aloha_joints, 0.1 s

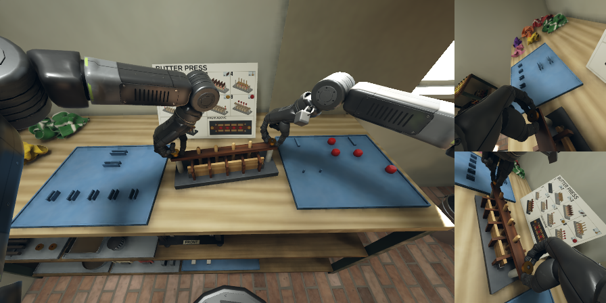R joints 107 37 -96 88 100 -52 -6, 581 -94 123, 0 0 -100, 57 82 0, 22, tips 15 28 125, 23 65 126, 7 64 126, -9 40 66, -22 39 60. L joints 124 23 -122 89 103 -106 161, 502 212 123, 0 0 -100, 27 -96 0, 22, tips 14 -28 125, 24 -65 125, 6 -64 126, -10 -41 66, -22 -39 59. Torso joints 193. Base. Head 6 37. Camera 154 7 498, 69 8 -72, 10 -99 -2
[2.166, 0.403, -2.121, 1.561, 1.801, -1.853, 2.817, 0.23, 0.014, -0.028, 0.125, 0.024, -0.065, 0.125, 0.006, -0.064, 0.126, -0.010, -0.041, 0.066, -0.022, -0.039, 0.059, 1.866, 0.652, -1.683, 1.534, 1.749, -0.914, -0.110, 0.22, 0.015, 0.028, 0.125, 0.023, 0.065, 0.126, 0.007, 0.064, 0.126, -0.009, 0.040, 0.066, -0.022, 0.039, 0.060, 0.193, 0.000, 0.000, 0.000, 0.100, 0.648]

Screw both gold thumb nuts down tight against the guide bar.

[2.191, 0.437, -2.112, 1.666, 1.699, -1.812, 2.688, 0.22, 0.015, -0.027, 0.125, 0.024, -0.063, 0.126, 0.006, -0.064, 0.125, -0.010, -0.041, 0.066, -0.022, -0.039, 0.059, 1.899, 0.664, -1.714, 1.623, 1.557, -0.903, 0.248, 0.06, 0.015, 0.038, 0.123, 0.023, 0.061, 0.125, 0.007, 0.061, 0.125, -0.009, 0.040, 0.065, -0.021, 0.039, 0.059, 0.192, 0.000, 0.000, 0.000, 0.100, 0.648]
